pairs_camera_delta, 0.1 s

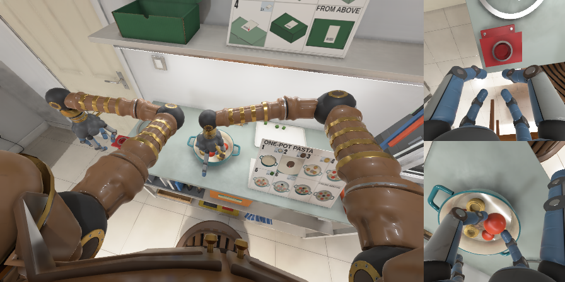R -6 57 837, 2 50 87, -97 -20 14, 50, tips 0 -34 179, 141 0 162, 0 35 179, -138 0 164. L -572 5 794, 0 58 81, 93 -29 21, 54, tips 0 37 179, 36 0 179, 0 -36 179, -36 0 179. Base. Camera 819, 0 -58 -81

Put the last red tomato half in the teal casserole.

R: position x=+0 y=+19 z=+26 rotation rx=-0.1 ry=+0.3 rz=-0.3 grip=-15 thumb thumb_x=+0 thumb_y=+1 thumb_z=-1 index index_x=+1 index_y=+0 index_z=+0 middle middle_x=+0 middle_y=-2 middle_z=-1 ring ring_x=+0 ring_y=+0 ring_z=+0 | L: position x=+0 y=+0 z=+0 rotation rx=+0.0 ry=-0.1 rz=+0.0 grip=+1 thumb thumb_x=+0 thumb_y=+0 thumb_z=+0 index index_x=+0 index_y=+0 index_z=+0 middle middle_x=+0 middle_y=+0 middle_z=+0 ring ring_x=+0 ring_y=+0 ring_z=+0 | base forward=+0 left=+0 turn_left=+0.0
